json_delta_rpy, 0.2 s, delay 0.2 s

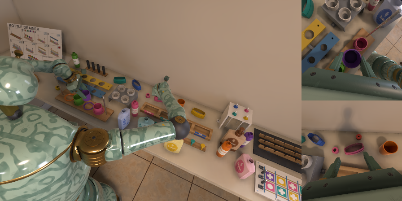R 608 -411 110, 59 4 -80, 7 -100 1, 70. L 472 38 138, 11 -39 -91, -96 -26 0, 51. Base. Camera -171 -433 902, 67 7 -74, 19 -98 8

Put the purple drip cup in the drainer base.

{"right": {"position": {"x": 10.7, "y": -51.4, "z": -7.1}, "rotation": {"roll": 0.1, "pitch": -1.1, "yaw": -1.2}}, "left": {"position": {"x": -0.5, "y": -0.1, "z": -8.9}, "grip": 0.43}}
